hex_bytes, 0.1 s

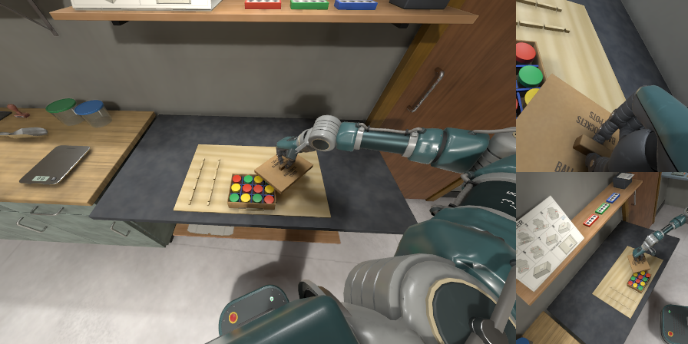R 96 491 424, 1 100 -1, -65 1 76, 3, tips 15 32 124, 17 55 126, 6 45 63, -10 42 56, -22 42 51. Base. Head -21 52. Camera 609, 0 79 61, 100 0 0

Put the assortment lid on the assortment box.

86D8107FF7F780F8F2FF8800800800800800800800800800800800800800800800800800800800800
